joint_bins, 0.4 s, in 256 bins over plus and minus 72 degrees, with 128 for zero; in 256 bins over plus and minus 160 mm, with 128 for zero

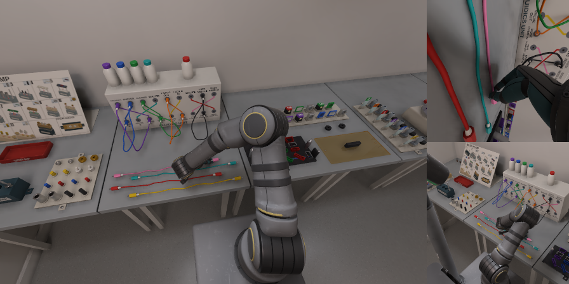R joints 11 48 50 122 74 -77 -97, 443 82 12, 3 -69 -72, 99 11 -6, 0, tips 13 32 105, 13 47 106, 6 37 60. Torso joints 569. Base. Head -10 51. Camera 14 146 676, 62 -11 -78, -17 -98 0

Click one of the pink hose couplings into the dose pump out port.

128 127 129 128 129 128 127 2 128 128 128 128 128 128 128 128 124 128 128 128 128 128 128
